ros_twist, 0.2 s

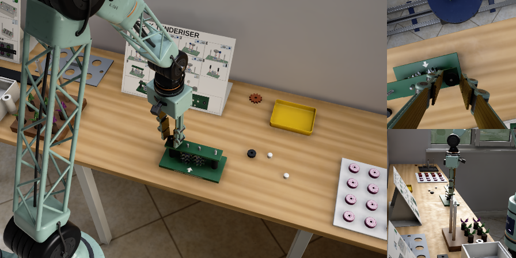R 530 -159 122, 0 0 -100, 37 93 0, 42. Base. Camera -312 -502 1265, 61 19 -77, 31 -95 1

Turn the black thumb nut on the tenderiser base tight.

twist: {linear: {x: -0.001, y: 0.000, z: -0.002}, angular: {x: 0.00, y: 0.00, z: 1.55}}
gripper: {position: 0.042}
cmd_vel: {linear: {x: 0.000, y: 0.000}, angular: {z: 0.00}}
